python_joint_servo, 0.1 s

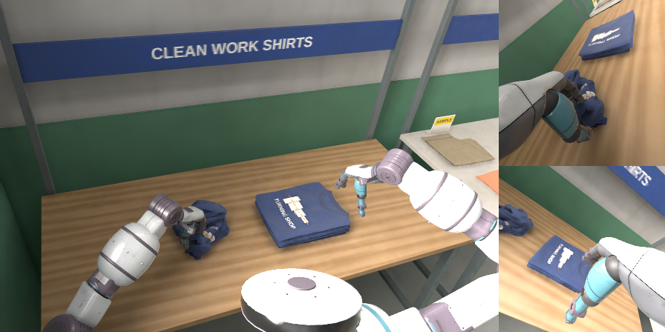R joints 44 102 19 122 94 -76 37, 588 -429 314, 0 0 -100, 100 0 0, 119, tips 21 -14 152, 30 130 154, 6 130 155. L joints 100 42 -51 110 72 -78 8, 749 89 102, 0 0 -100, -66 75 0, 63, tips 21 -16 153, 30 -100 155, 6 -100 155. Torso joints 280. Base. Camera -255 331 1262, 72 -31 -62, -34 -94 8
right.servo_j([0.776, 1.781, 0.330, 2.132, 1.634, -1.322, 0.639])
right.gripper.move(0.119)
right.move_thumb(0.021, -0.014, 0.152)
right.move_index(0.030, 0.130, 0.154)
right.move_middle(0.006, 0.130, 0.155)
left.servo_j([1.744, 0.736, -0.887, 1.911, 1.253, -1.370, 0.142])
left.gripper.move(0.063)
left.move_thumb(0.021, -0.016, 0.153)
left.move_index(0.030, -0.100, 0.155)
left.move_middle(0.006, -0.100, 0.155)
torso.move(0.280)
base.move(0.000, 0.000, 0.000)

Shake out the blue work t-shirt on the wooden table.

right.servo_j([0.775, 1.781, 0.330, 2.132, 1.633, -1.321, 0.639])
left.servo_j([1.735, 0.743, -0.905, 1.911, 1.245, -1.346, 0.141])
left.gripper.move(0.056)
left.move_thumb(0.021, -0.021, 0.153)
left.move_index(0.030, -0.095, 0.155)
left.move_middle(0.006, -0.095, 0.155)
